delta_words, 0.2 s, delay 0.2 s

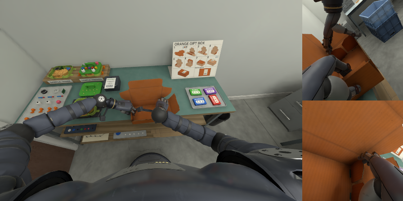R 49 608 325, 1 100 7, 23 -7 97, 96, tips 14 -34 109, 21 128 109, 3 128 110, -12 128 106, -30 122 87. L -134 624 314, 24 97 4, -97 25 -6, 4, tips 18 -38 124, 24 -58 125, 7 -57 125, -10 -44 56, -22 -42 51. Base. Head -6 56. Camera 670, 0 83 56, 100 0 0

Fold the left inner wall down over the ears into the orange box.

R right 1 down 8 near 1 tipnear 2t501500500m500492505r500500500l500501499 L right 1 down 12 away 1 tipnear 2 tipleft 13 close 4t499488496i499509497m499508496r500501500l500500500 B500500500
